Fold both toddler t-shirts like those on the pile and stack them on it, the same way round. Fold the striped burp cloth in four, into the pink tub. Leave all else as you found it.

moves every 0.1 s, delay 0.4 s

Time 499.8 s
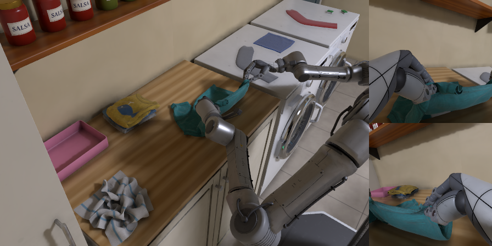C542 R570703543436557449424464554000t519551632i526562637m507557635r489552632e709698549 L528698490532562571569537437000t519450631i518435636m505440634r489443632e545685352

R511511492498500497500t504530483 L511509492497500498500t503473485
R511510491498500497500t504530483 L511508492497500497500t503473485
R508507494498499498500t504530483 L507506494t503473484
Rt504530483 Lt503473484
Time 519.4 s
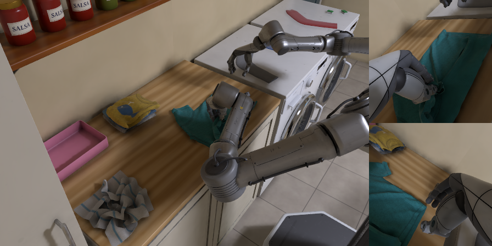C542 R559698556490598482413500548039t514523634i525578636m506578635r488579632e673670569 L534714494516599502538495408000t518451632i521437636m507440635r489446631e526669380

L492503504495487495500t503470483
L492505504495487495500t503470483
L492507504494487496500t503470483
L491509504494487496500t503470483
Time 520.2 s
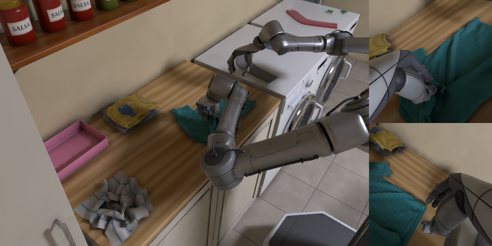C542 R559698556490598482413500548039t514523634i525578636m506578635r488579632e673670569 L527717498526597495568479430000t518451632i521437636m507440635r489446631e526672392

Lt503470483
Lt503470483
Lt503470483
Lt503470483
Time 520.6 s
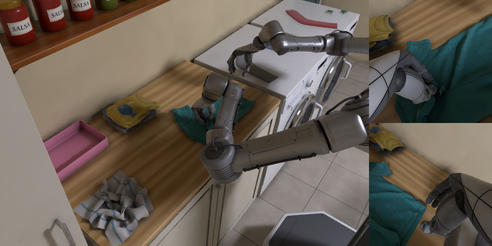C542 R559698556490598482413500548039t514523634i525578636m506578635r488579632e673670569 L524722499533594494577469444000t518451632i521437636m507440635r489446631e527673398

L500499501501500501500t502475487i500523490m499511495r500499500
L499499502502500503500t500490496i501515495m499506498r500497500
L498499502503500504500t498507502i502501499m500498500r500491500
L498499502503500504500t499508502i501502499m500500499r500495500
L498499502503500504500t498512502i501498499m500497499r500494500
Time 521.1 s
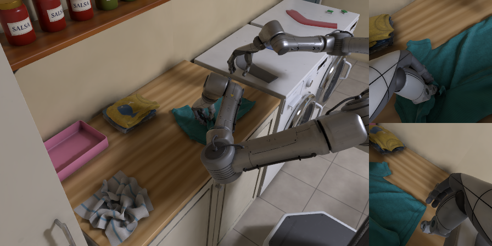C542 R560698556490598482413500548039t514523634i525578636m506578635r488579632e673670569 L524722499533594494577469444000t518451632i521437636m507440635r489446631e527673398

L498499503503500503500i501499500m500499500r500499500
L497499503503500503500t499506500i500496500m500496500r500496500
L497499503503500504500t500501500i500498500m500499500r500498500
L497499503503500504500t500502500i500495500m500496500r500495500
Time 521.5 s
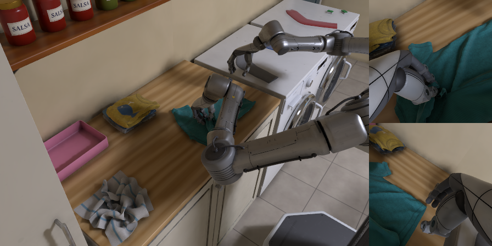C542 R559698556490598482413500548039t514523634i525578636m506578635r488579632e673670569 L523722501528596497579475443001t517456633i524439635m507438635r489439631e527674397

L497499503503500504500t500500501i500498500m500498500r500498500
L496499503503500504500t499503500i500496500m500495500r500495500
L496500503503500504500t500501500i500499500m500499500r500499500
L496500503503500504500t499504499i500496500m500497500r500496500
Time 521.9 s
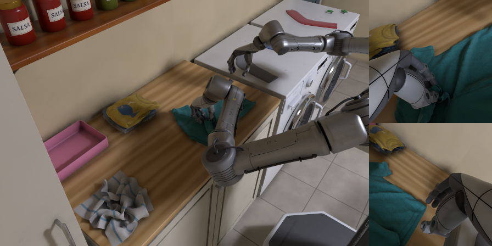C542 R559698556490598482413500548039t514523634i525578636m506578635r488579632e673670569 L521722502523597501580482442013t516465634i525436635m506436635r489436631e528675397

L496500503503500504500t500501500i500499500m500500501r500499500
L496500503503500504500t499503500i500496500m500496500r500496500
L497500502503500504500t500501500i500499500m500499500r500499500
L497497502502500503500t499504500i500496500m500496500r500496500
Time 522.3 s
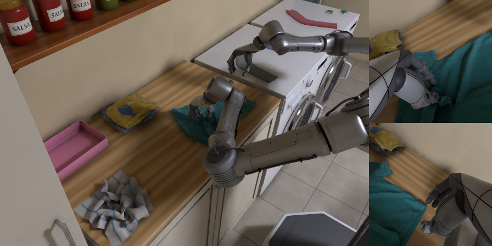C542 R559698556490598482413500548039t514523634i525578636m506578635r488579632e673670569 L519722504517598505581489442018t516467634i525432635m506432635r489431631e528676397

L498494502t500501500i500500501m500499500r500499500
L498490502501500501500t499503500i500497500m500497500r500497500
L498486502501500501500t500501500i500500499m500499500r500501500
L498483501501500501500t499503500i500497500m500497500r500497500
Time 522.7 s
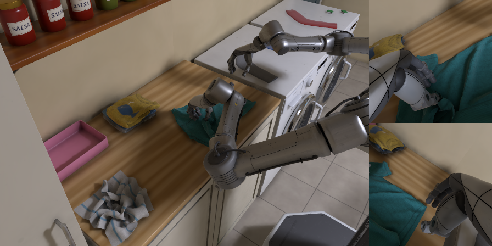C542 R559698556490598482413500548039t514523634i525578636m506578635r488579632e673670569 L517722506512599509581496441024t515469634i525429635m506429635r489428631e529678396

L498482501501500501500t500501500i500499500m500499500r500499500
L498482501t500503500i500497501m500497500r500497500e495489504
L499482501501500501500t500501500i500499500m500499500r500499500
L498484500501505501500t500502500i500498500m500498500r500498500
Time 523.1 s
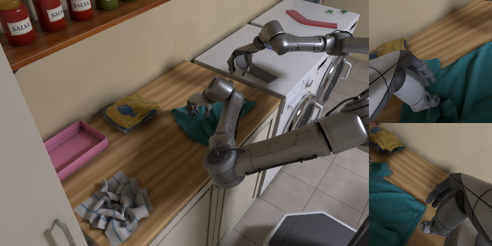C542 R559698556490598482413500548039t514523634i525578636m506578635r488579632e673670569 L516718507510599510581498441029t515472634i525427635m507427635r489426631e528676397

L495486497501511499500t500501500i500500499m500501500r500500501
L490487492501515498500t500502500i500498500m500498500r500498500
L487488488502516498500t500501500i500499500m500499500r500500499
L483488483502516498500t500502500i500498500m500498500r500498499
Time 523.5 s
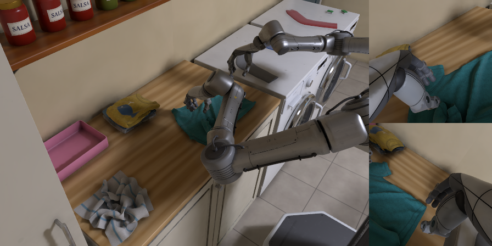C542 R559698556490598482413500548039t514523634i525578636m506578635r488579632e673670569 L514711508508599512581500441034t514474634i525425636m507424635r489424631e527672397

L481489480502516498500t500501500i500499500r500499500
L479489478502516498500t500501500i500499500m500499500r500498501
L478489476502516498500i500499500
L484492482501512499500
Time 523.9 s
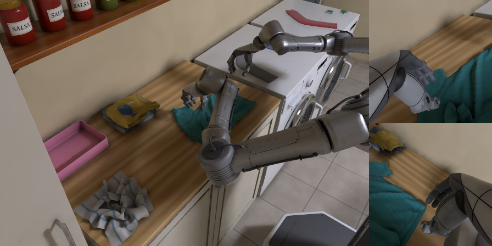C542 R559698556490598482413500548039t514523634i525578636m506578635r488579632e673670569 L511706505512599511568500426036t514476634i525423635m507423635r489423631e524666391

hold
hold
hold
R501499500
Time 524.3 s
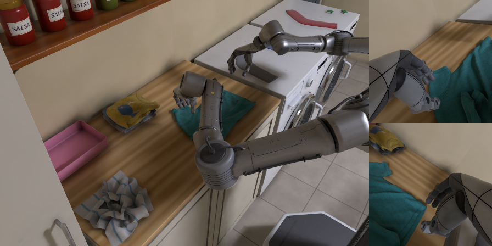C542 R559698555490598482413500548039t514523634i525578636m506578635r488579632e673670569 L502702496518598510548500412038t514477634i525422635m507422635r489421632e521657381

L501499499
R500499500 L505500499501500500500i500501500r500501500
R498501501 L519502501503500502500
R496503502 L531504503505500504500t500499500i500502500m500501500r500502500
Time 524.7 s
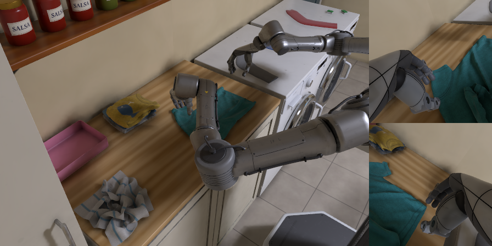C542 R559698556490598482413500548039t514523634i525578636m506578635r488579632e673670569 L500701494518598510544501410039t514477634i525421635m507422635r489420632e521655379

R495503502501500500500 L535506504506499505500t500496500i500501500
R494503502 L534507504507499505500t500499500i500499500
R494503502 L531508504507500504500t500498500i500501500m500501500r500501500
R494503502500501500500 L528508503506500504500t500495499i500504500m500503500r500502500e510523497
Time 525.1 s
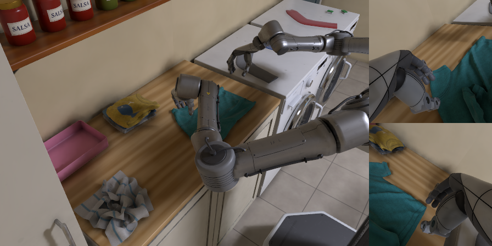C542 R559698556490598482412500548039t514523634i525578636m506578635r488579632e672670569 L503701494517598511544503410038t514477634i525422635m507422635r489421632e521656378

R494503502501501500500 L526509502506500505500t500499500i500501500m500502500
R494503502 L523509502506500505500t500499500
R495503502 L519509501507500504500t500502500i500501500m500501500
R495503503500501499500 L515510501507500504500t500500501r500501500
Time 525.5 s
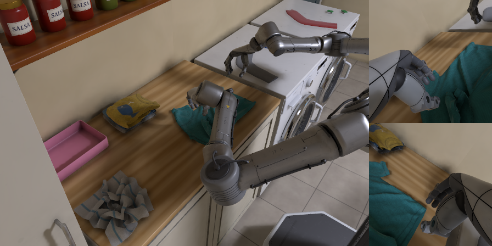C542 R556700557490598482412500548039t514523634i525578636m506578635r488579632e670671568 L517704497510597521544515412036t514474634i525423635m507423635r489423632e526667375

R494503502 L510511500506500505500t500497500i500501500
R494503502501500500500 L507511499505500504500t500501500
R494503502e493498499 L504513499503500502500t500500499i500501500m500501500
R494503502501501500500 L502514500t500501500i500501500
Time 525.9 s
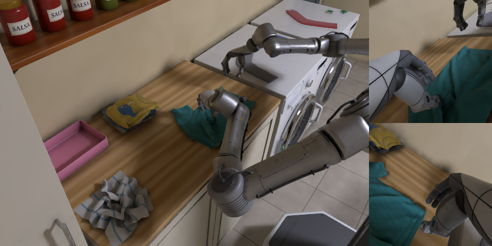C542 R553702558490598483413500549039t514523634i525578636m506578635r488579632e667671567 L526708498503595530543526414032t515473634i525424635m507425635r489424632e531678373

R495503503 L501515500
R495503502 L501516499
R494503502 L501512499
R494503502 L501508499
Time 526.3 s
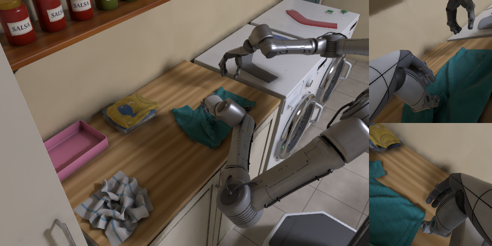C542 R550704559491598484413500549039t514523634i525578636m506578635r488579632e664671566 L529713499498593537542534416030t515472634i525426635m507426635r489425632e538686371

R494503502501501500500 L501503500
R496502502 L500500500
R498500501 L499499498
L497499497
